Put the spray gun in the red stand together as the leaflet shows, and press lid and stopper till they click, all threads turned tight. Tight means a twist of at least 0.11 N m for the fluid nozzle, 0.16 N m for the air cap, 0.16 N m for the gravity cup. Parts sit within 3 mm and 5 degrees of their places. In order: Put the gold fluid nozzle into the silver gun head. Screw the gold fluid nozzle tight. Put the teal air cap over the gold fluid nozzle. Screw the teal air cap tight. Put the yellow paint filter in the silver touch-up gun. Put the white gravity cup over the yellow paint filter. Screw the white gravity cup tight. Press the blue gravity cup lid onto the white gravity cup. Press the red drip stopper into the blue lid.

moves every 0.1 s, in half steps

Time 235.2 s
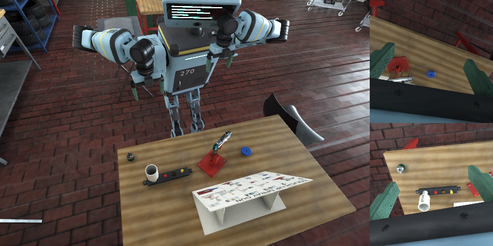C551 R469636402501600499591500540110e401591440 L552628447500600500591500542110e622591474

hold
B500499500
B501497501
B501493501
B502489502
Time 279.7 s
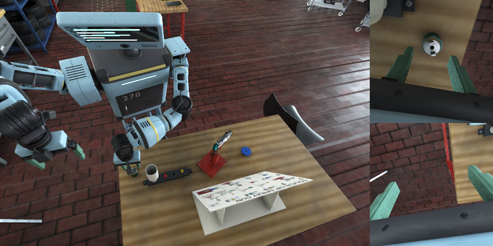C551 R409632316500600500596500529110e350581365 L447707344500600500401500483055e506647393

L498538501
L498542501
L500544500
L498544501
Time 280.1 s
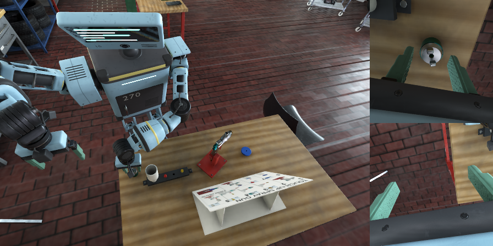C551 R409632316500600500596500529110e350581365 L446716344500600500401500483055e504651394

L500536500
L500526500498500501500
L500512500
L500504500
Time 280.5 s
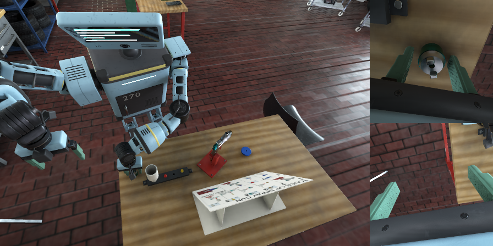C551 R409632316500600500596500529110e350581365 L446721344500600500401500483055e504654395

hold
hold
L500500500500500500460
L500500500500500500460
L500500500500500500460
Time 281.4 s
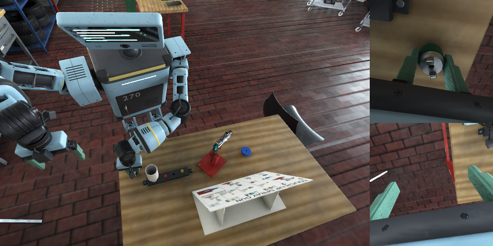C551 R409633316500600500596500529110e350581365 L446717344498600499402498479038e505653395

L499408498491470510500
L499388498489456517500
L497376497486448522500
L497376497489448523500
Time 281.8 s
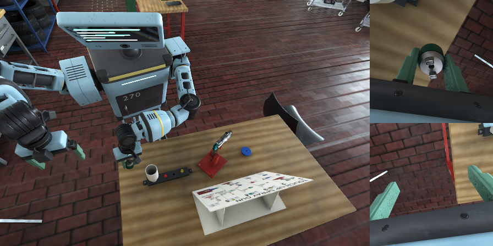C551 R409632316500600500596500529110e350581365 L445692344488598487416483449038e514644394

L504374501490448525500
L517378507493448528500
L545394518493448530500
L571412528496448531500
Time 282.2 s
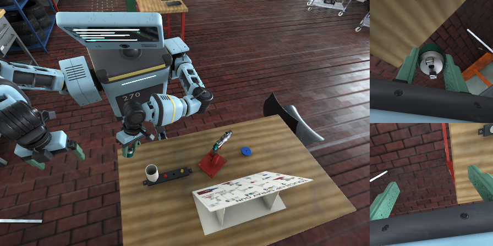C551 R409633316500600500596500529110e350581365 L450670345477594475443466425038e527636397

L592442538497450533500
L604468544499452534500
L612488548502454537500
L612496548503454539500
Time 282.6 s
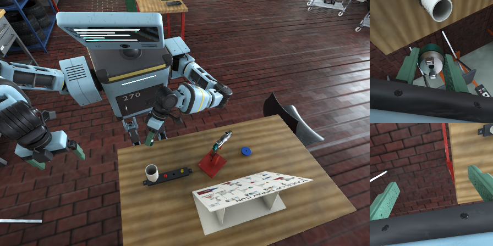C551 R409633316500600500596500529110e350581365 L475661355463584461490455411038e552642412

L612500548503456539500
L612500548506456540500
L612500548507458544500
L612498548507460544500
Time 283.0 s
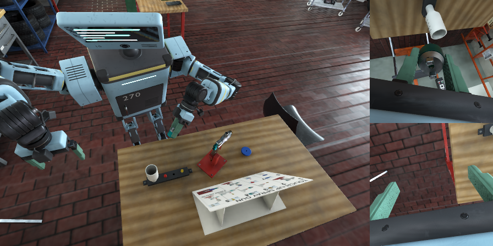C551 R409632316500600500596500529110e350581365 L496660365454574451528460413038e572652439

L614496547510462545500
L612496548510464547500
L612496548510466547500
L612496548511468549500
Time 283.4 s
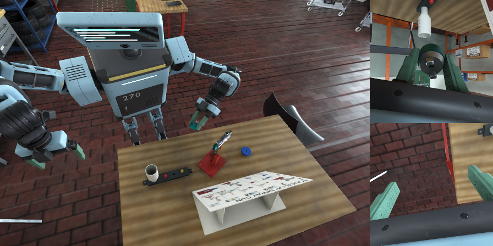C551 R409632316500600500596500529110e350581365 L524659377445559441565486425038e580655473

L614494547513470550500
L614494547514472552500
L614494547514474552500
L614496547514476552500
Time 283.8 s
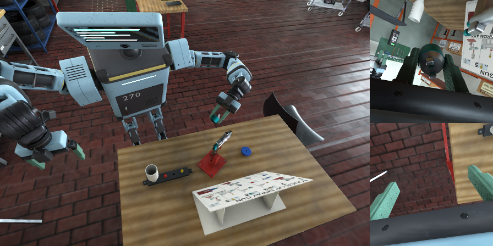C551 R409632316500600500596500529110e350581365 L549658387438542434578521441038e578646498

L615494549517480554500
L615496549517482555500
L612504548515484556500
L607520545516486558500
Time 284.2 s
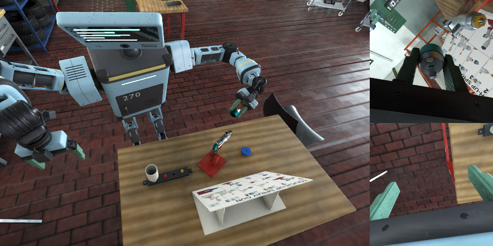C551 R409633316500600500596500529110e350581365 L574658398434524429569558456038e577637506

L586552533518490557500
L560584519519492559500
L522600501518496557500e499578466
L492600484518498551500e496574463
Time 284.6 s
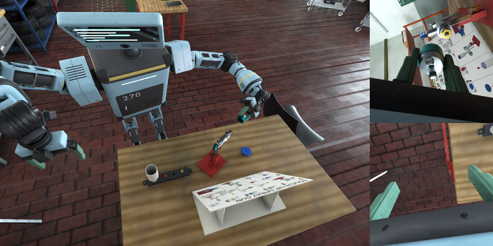C551 R409633316500600500596500529110e350581365 L585676401432506427540587470038e577650501

L473568471513500536500
L468534469507500521500
L478512480
hold
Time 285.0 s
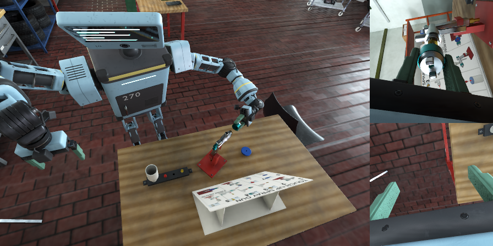C551 R409633316500600500596500529110e350581365 L580683396432500427528592474038e576658497

hold
hold
L490502489
L479504478
L473504471
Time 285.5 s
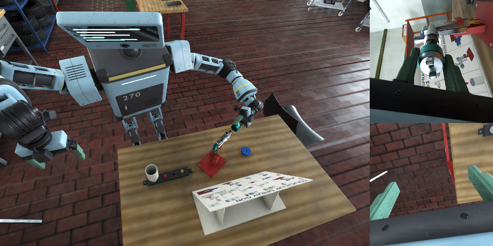C551 R409632316500600500596500529110e350581365 L578683394432500427528592474038e576659496

L473502471
L475500477
L481500481
L487500488
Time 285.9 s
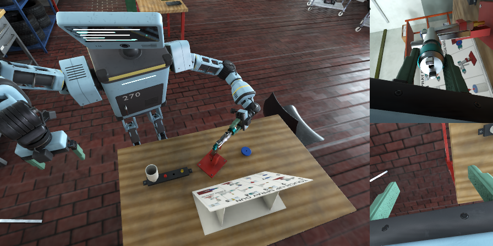C551 R409633316500600500596500529110e350581365 L573683389432500427528592474038e576661494

L492502490
L493502492
L493500492
L493498492
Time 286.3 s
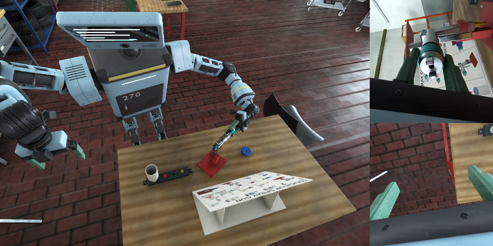C551 R409632316500600500596500529110e350581365 L571684387432500427528592474038e575662493

L493498492
L494500496
hold
hold
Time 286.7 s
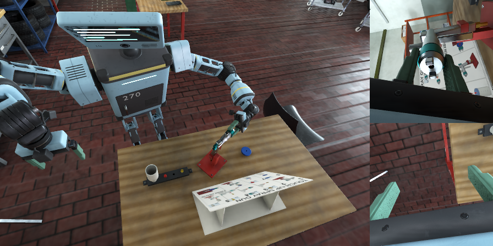C551 R409632316500600500596500529110e350581365 L570684386432500427528592474038e575662493

hold
L497500499467500465500
L497500499432500428500
L497500499419500414500
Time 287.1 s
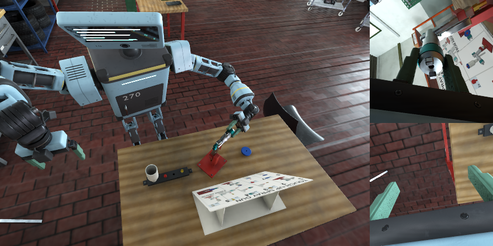C551 R409633316500600500596500529110e350581365 L570684386432500427555566448038e575664493

L497500499419500414500
L497500499418498412500
L497500499418498412500
L497500499418498412500
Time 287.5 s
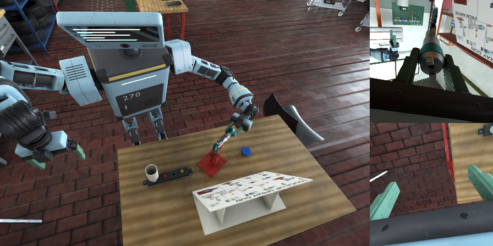C551 R409632316500600500596500529110e350581365 L570684386431500427572483432038e572670492

L497500499418498412500
L497498499418498412500
L497498499419498414500
L497498499418498412500
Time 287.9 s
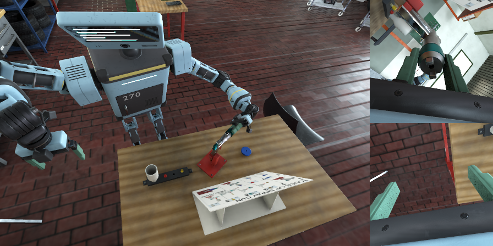C551 R409633316500600500596500529110e350581365 L570684386431500427535413466038e569677491

L497498499416498413500
L498498501417498415500
L498498501416498413500
L498498501419498414500
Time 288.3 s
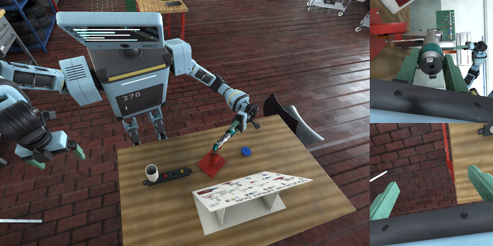C551 R409633316500600500596500529110e350581365 L570684386432500427473407525038e564684489

L500498500419498414500
L500498500418500412500
L500498500418498412500
L500498500419498414500
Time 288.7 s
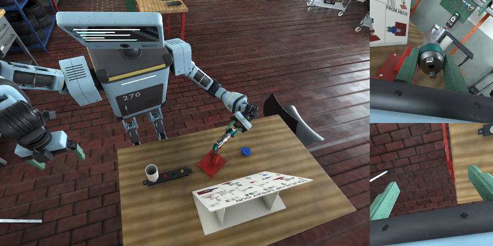C551 R409633316500600500596500529110e350581365 L570684386431500427431470566038e559691484

L500498500419498414500
L500498500419498414500e474530473
L500498500419498414500
L500498500419498414500
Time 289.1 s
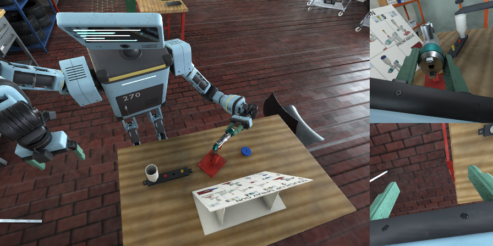C551 R409633316500600500596500529110e350581365 L570684386431500427440555558038e554697479

L501498502423498419500
L501498502451498450500
hold
hold
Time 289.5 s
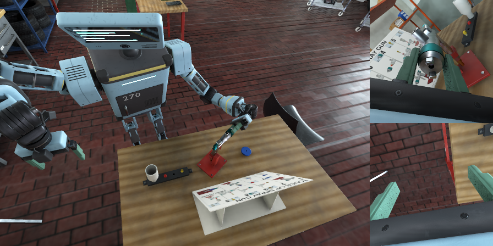C551 R409633316500600500596500529110e350581365 L570684386431501427462585537038e552699476

L501498502498498501500
hold
hold
L500500500500500500500
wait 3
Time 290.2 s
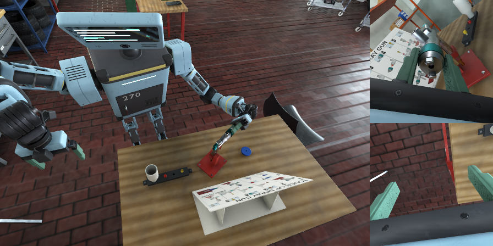C551 R409632316500600500596500529110e350581365 L570684386431501427462585536038e552699476

L500500500500500500510
hold
hold
hold
L500500500503500503500
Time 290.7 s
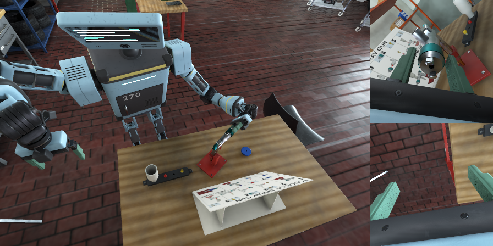C551 R409633316500600500596500529110e350581365 L570684386431501427462585536048e552699476

L501500502526500531500
L501498502556500563500
L500500500575500580500
L500500500578500585500
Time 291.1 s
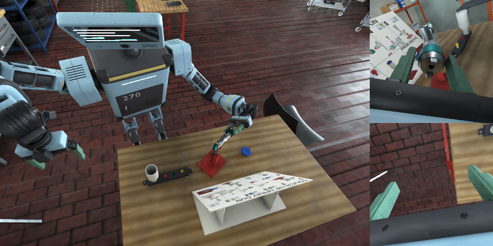C551 R409633316500600500596500529110e350581365 L570684386432500427436548560048e554696479

L500500500582500588500
L500500500581502586500
L500500500579502587500
L502500499579500587500e517478519
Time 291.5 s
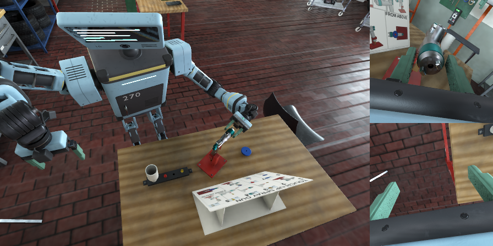C551 R409633316500600500596500529110e350581365 L570684386431500427433461563048e559691485

L500500500582500588500
L500500500581500586500
L500500500582502588500
L500500500582502588500
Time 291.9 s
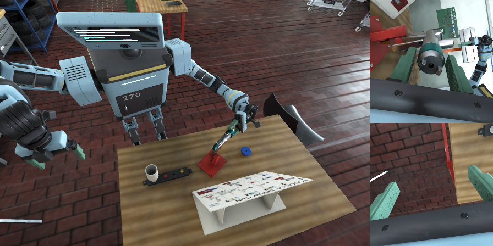C551 R409632316500600500596500529110e350581365 L570684386432500427472408526048e564685489

L500500500581500586500
L500500500580500584500
L500500500582502588500
L500500500579502587500
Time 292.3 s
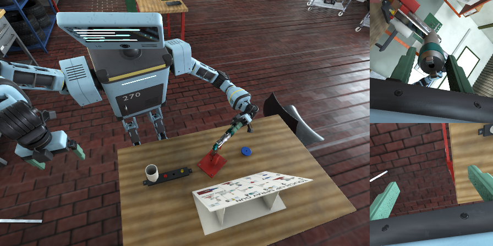C551 R409632316500600500596500529110e350581365 L570684386431500427542419460048e569677492

L500500500581500586500
L501500502581500586500
L501500502581502586500
L500500500581502586500
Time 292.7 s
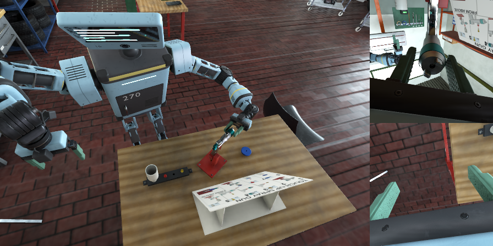C551 R409632316500600500596500529110e350581365 L570684386432500427573494432048e573669493

L502500499581500586500
L500500500579500587500
L500500500556500563500
L500500500524502526500
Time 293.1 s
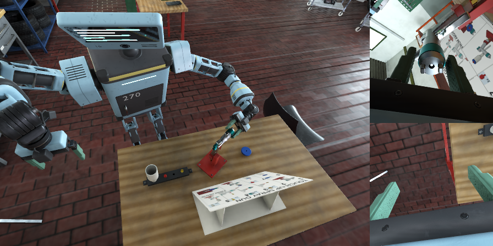C551 R409632316500600500596500529110e350581365 L570684386432500427554567449048e575664493

hold
hold
hold
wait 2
L498500501
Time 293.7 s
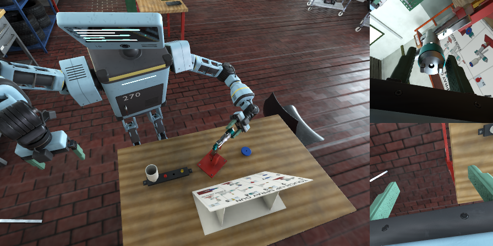C551 R409632316500600500596500529110e350581365 L570684386431500427553569450048e575664492

hold
hold
L500500500500500500460
L500500500500500500460
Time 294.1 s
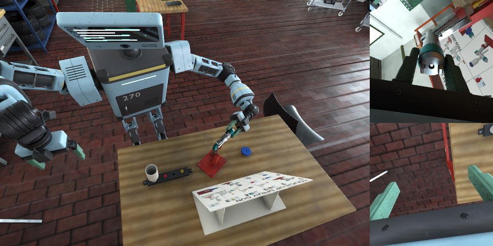C551 R409633316500600500596500529110e350581365 L570684386431500427553569450038e575664493

L500500500500500500461
hold
hold
L498498501476500474500
L498498501443498440500e491524503
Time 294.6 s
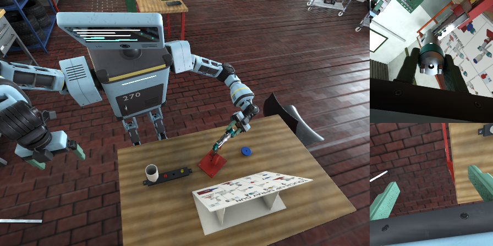C551 R409633316500600500596500529110e350581365 L570684386431500427557561446038e575664493

L498498501423498419500
L498498501418498412500
L498498501418498410500
L498498501418498412500
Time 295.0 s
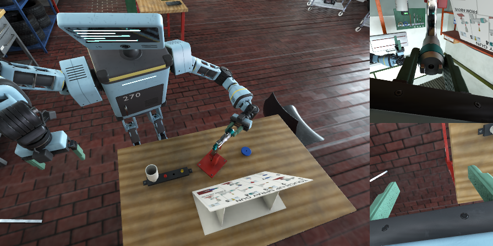C551 R409632316500600500596500529110e350581365 L570684386431500428569469434038e572671492

L498498501418498412500
L498498501418498412500
L498498501417498415500
L499498503416498413500
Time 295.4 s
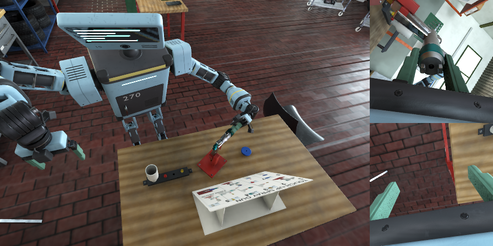C551 R409633316500600500596500529110e350581365 L570684385431500428533411468038e568678491

L499498503416498413500
L499498503416498413500
L499498503417498415500
L499498503417498415500
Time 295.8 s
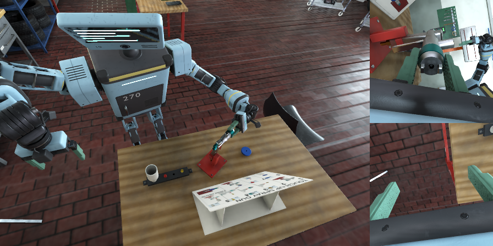C551 R409633316500600500596500529110e350581365 L570684385431500427463413534038e563686488

L499498503416498413500
L499498503416498413500
L499498503418498412500
L499500503419498414500
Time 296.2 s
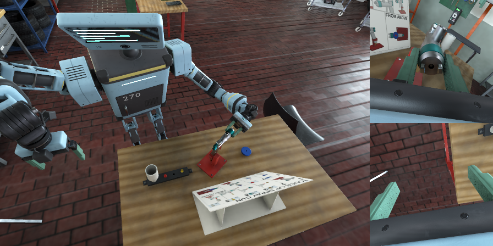C551 R409633316500600500596500529110e350581365 L570684385431500427428485568038e558692484

L501500502416498413500
L501500502416498413500
L501500502418496412500
L501498502419496414500
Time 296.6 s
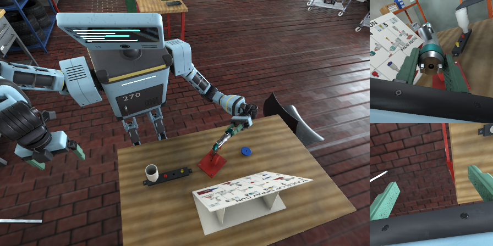C551 R409633316500600500596500529110e350581365 L570684385431500428442559556038e554697478

L501498502443498440500
L501498502474498475500
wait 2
L500500500500500500500
hold
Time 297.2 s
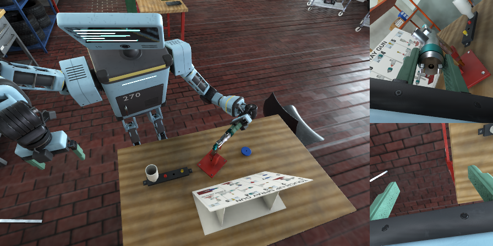C551 R409632316500600500596500529110e350581365 L570684385431501427462585536038e552698476

hold
hold
L500500500500500500510
hold
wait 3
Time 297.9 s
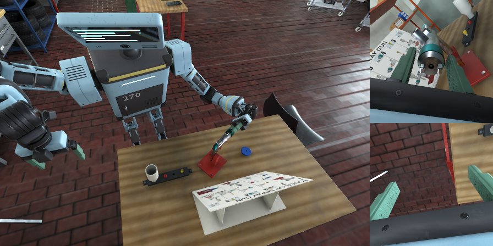C551 R409633316500600500596500529110e350581365 L570684385431501427462585536048e552698476

hold
L500500500506500506500
L500498500535500539500
L501498502563500571500
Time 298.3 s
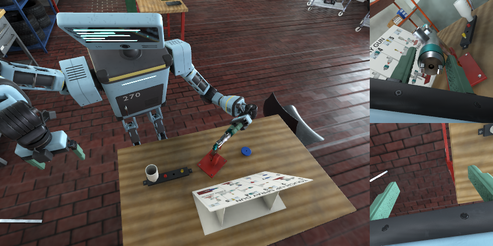C551 R409633316500600500596500529110e350581365 L570684385431500427452575545048e553698477

L501500502577500585500
L502500499581500586500
L500500500581500586500
L500500500581500586500
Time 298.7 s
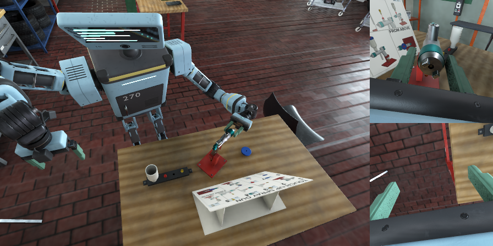C551 R409632316500600500596500529110e350581365 L570683385432500427427498568048e557693483

L500500500582502588500
L500500500580502589500
L500500500579500587500e519476517
L500500500581500586500
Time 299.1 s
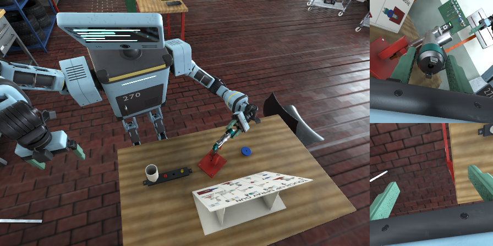C551 R409632316500600500596500529110e350581365 L570684385431500427450428548048e562687487

L500500500581502586500
L500500500581502586500
L500502500581500586500
L500500500581500586500
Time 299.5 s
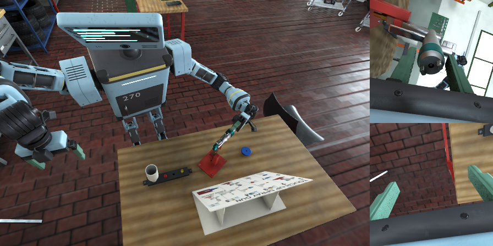C551 R409633316500600500596500529110e350581365 L570684385431500427509401491048e567680491

L500500500579502587500
L500500500579502587500
L500500500581500586500
L500500500581500586500
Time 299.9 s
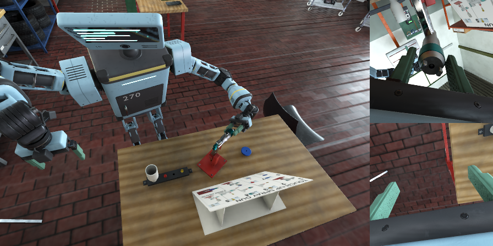C551 R409633316500600500596500529110e350581365 L570684385432500427566457438048e571672493

L500500500581502586500
L500500500575502582500
L501500502548500551500
L501502502517500517500
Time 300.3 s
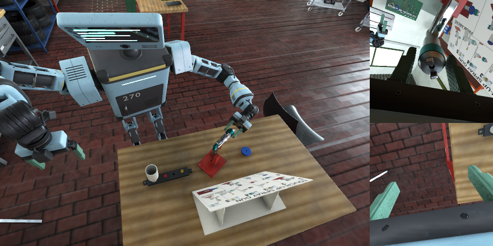C551 R409633316500600500596500529110e350581365 L570684385432500427570530435048e574666493

L500500500
hold
L499500498500500500460
L500500500500500500460
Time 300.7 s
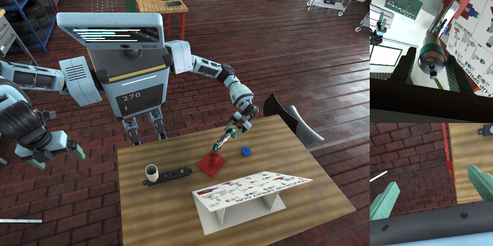C551 R409632316500600500596500529110e350581365 L570684385432500427570531435048e574666493

L500500500500500500460
L499500503500500500490
L500500500494500494490
L498500501466500463490
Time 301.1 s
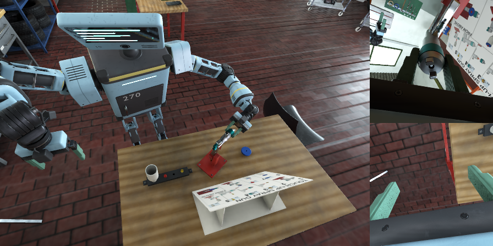C551 R409633316500600500596500529110e350581365 L570684385432500427570529435038e574666493

L498500501436500431500
L498500501422500415500
L500500500418498412500e482536498
L500498500419498414500
